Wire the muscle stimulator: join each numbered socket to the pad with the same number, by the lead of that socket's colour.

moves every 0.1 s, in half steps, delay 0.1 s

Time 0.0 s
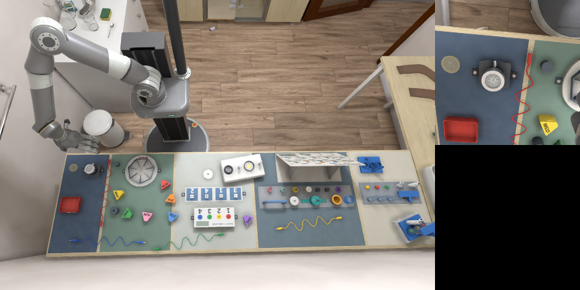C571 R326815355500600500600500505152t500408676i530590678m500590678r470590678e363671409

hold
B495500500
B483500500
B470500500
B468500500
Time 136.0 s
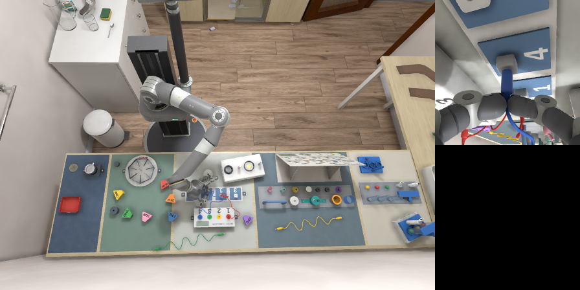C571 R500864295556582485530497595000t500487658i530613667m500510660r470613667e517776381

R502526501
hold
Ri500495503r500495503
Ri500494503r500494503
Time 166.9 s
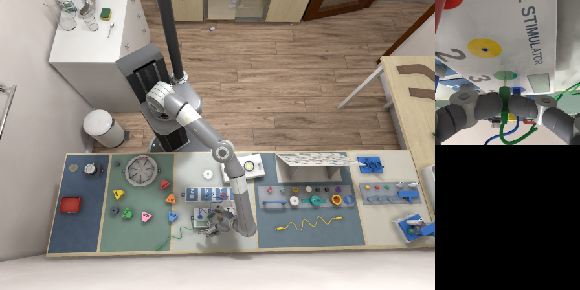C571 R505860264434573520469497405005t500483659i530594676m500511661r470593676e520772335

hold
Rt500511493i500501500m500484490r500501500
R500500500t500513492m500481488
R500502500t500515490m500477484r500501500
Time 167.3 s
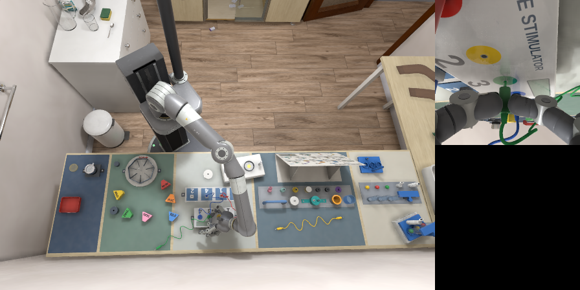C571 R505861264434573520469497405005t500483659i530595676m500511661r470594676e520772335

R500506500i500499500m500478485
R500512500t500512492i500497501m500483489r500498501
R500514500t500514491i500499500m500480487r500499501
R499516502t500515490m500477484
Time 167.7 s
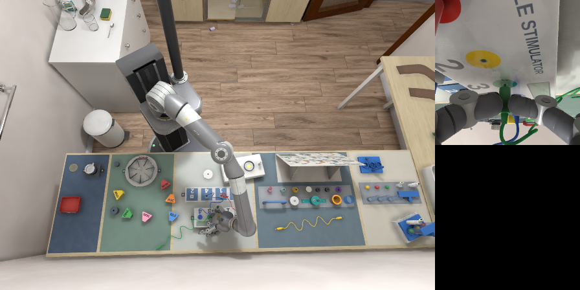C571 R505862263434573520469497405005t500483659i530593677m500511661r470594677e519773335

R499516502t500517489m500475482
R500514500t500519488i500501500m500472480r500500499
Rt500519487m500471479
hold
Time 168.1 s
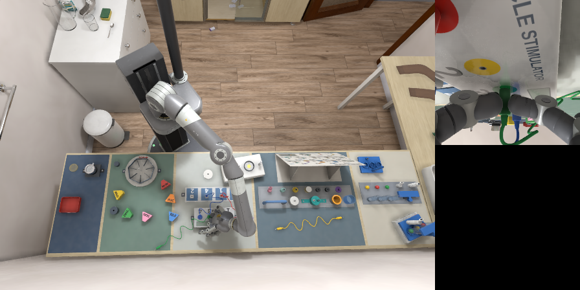C571 R505864263434573520469497405005t500483659i530594677m500511661r470593677e518774334

Rr500501500
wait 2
R499504502
R500498500
hold
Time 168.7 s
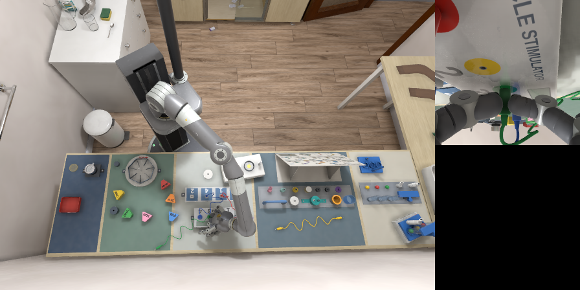C571 R505864263434573520468498405005t500483659i530594677m500511661r470594676e518773334

Rt500518487m500473480
Rt500515490i500497501m500478485r500497501
Rt500514491m500480487
Rt500509494i500498501m500486492r500498501
Rt500503498i500501500m500495497r500501500
Rt500499500i500502499m500501500r500502499
Rt500498500m500502500
Rt500496500m500504500
Rt500495500m500505500
Rt500491499i500514493m500511499r500514493
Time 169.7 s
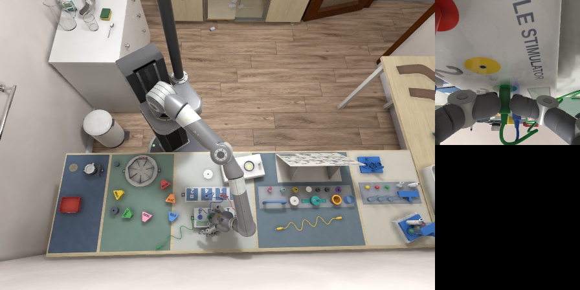C571 R505863263434573520469497405011t500479659i530594677m500514661r470594676e519773335

Rt500495499i500520489r500520489
Ri500522486r500517490
Ri500516489m500502500r500515489
R500496500i500512491r500512491
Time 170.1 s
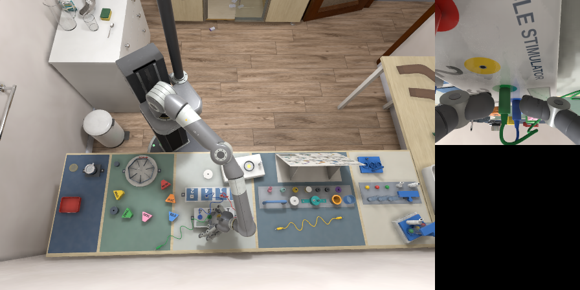C571 R505863263434573520469497405025t500474658i530617663m500523660r470614665e519773335

R504478498501502498500t500501500r500509493
R512456494499506494500i500503497r500505496
R520442489494512488500r500503498
R523438484491520484500i500501499
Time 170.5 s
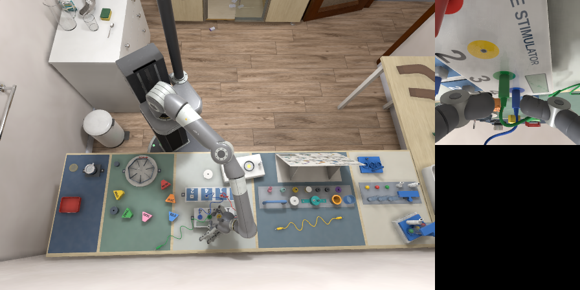C571 R508855262439576521464497407024t500475658i530624658m500523660r470624657e520767335

R519436479489524480500
R507438476486526478500
R491446479484526477500e509438504
R472454480483526479500
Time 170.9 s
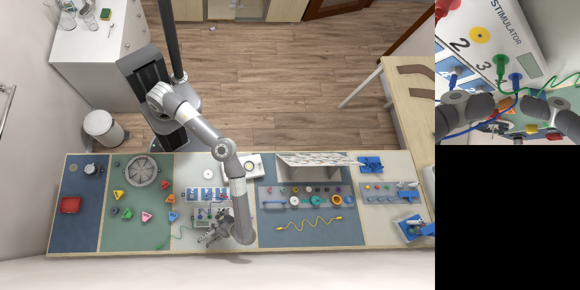C571 R510843257456587523446496416024t500475658i530625657m500523660r470625657e521753334

R458466483482526480500
R452472486481526482500
R451480490481526482500
R451486493480526483500
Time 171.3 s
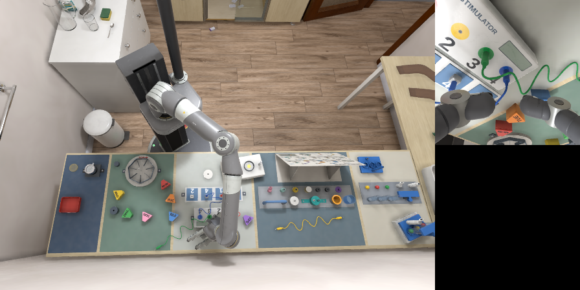C571 R500837254474595518430494429024t500475658i530625657m500523660r470625657e522741336

R450490494479526485500
R452492496476526486500
R452496496475526487500e511480520
R452500498476526488500e510488517
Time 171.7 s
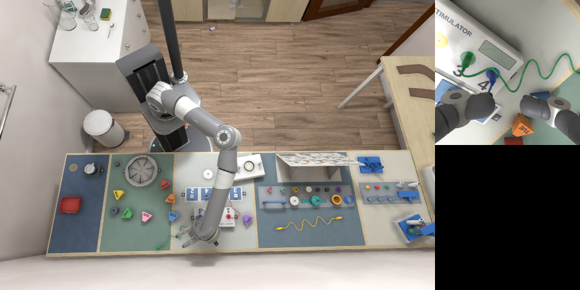C571 R490835253488599504416492446024t500475658i530625657m500523660r470625657e523734340

R452502496475524490500e510490517
R453504497474524492500e512494518
R456508496474526492500
R457510492473526493500
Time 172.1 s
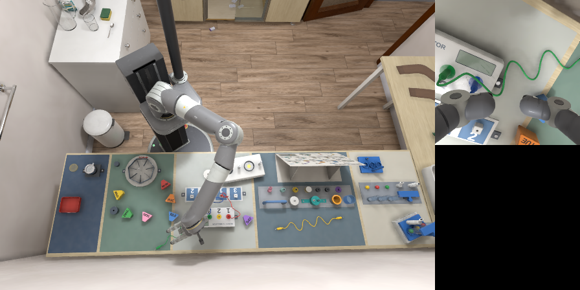C571 R480836251495599487407490465024t500475658i530625657m500523660r470625657e525733343

R458514490472524495500
R458516490472524495500
R459518489472526498500
R460520487471526499500e521546519
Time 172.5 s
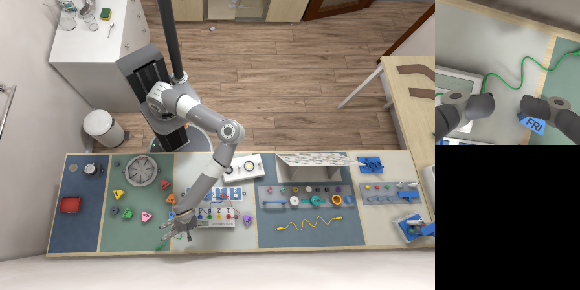C571 R471839248494595468402489486024t500475658i530625657m500523660r470625657e528736345

R462522485472526502500e521558519
R462520485472526502500e519562521
R461522482471524504500
R461524482471524507500
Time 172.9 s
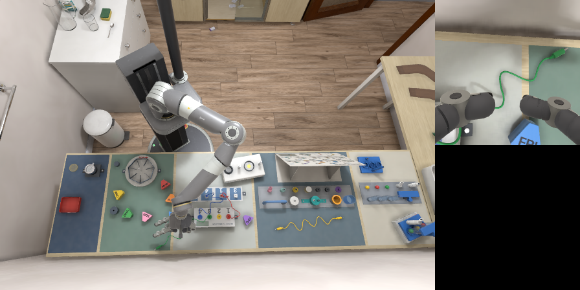C571 R460844244483584449401486510024t500475658i530625657m500523660r470625657e532749349

R459524481473524508500
R459526481473524508500
R458530480471524509500
R454534478472524512500
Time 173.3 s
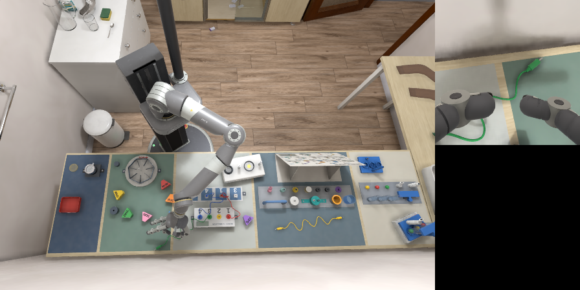C571 R452849240470573439405485529024t500475658i530625657m500523660r470625657e533765353

R453540477474524513500
R456546476476524513500
R462550481479520512500
R472550485485516511500
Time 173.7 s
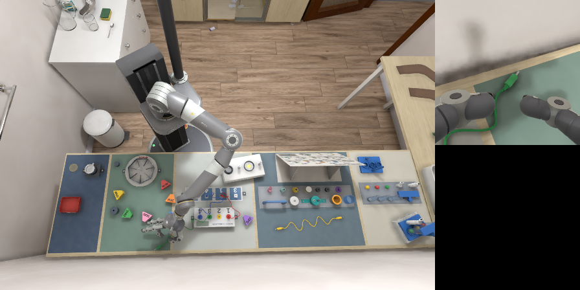C571 R441857235452559434414483548024t500475658i530625657m500523660r470625657e530778353

R484548491490510508500
R493540495
R498524499
R500506500499500502500
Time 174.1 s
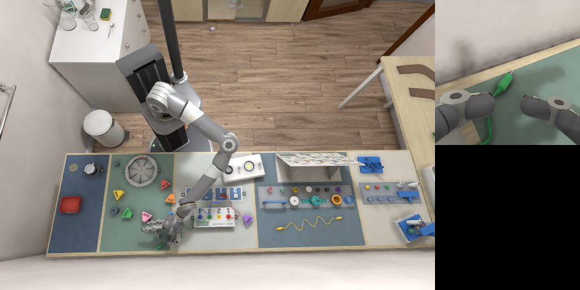C571 R439865234447554434417483552024t500475658i530625657m500523660r470625657e527783351

hold
hold
hold
hold
R480508473
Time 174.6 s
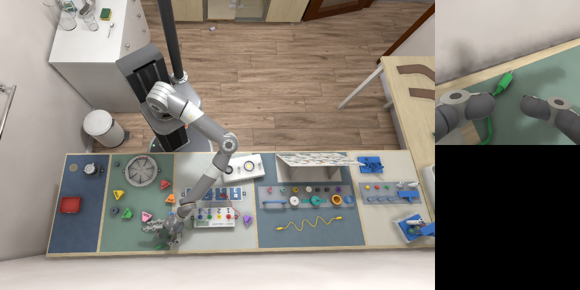C571 R439865234447553434417482553024t500475658i530625657m500523660r470625657e527784351

R460518450
R458524451
R471526465
R484524481
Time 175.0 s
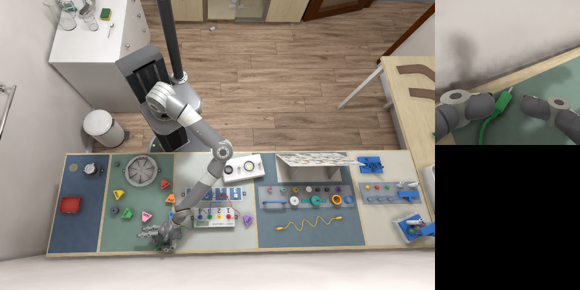C571 R431870224447553434417482553024t500475658i530625657m500523660r470625657e519787341

R491524489
R496522495
R498518499
R500514500
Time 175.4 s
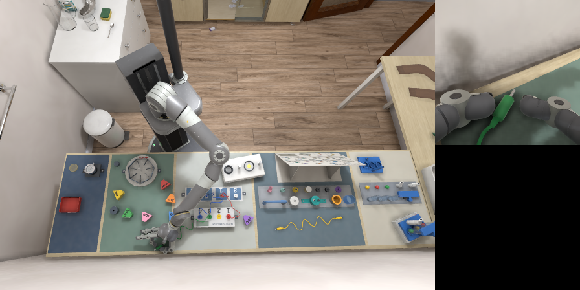C571 R430875223447553434417483553024t500475658i530625657m500523660r470625657e516790339

R500510500
hold
hold
Rt500504500m500496500
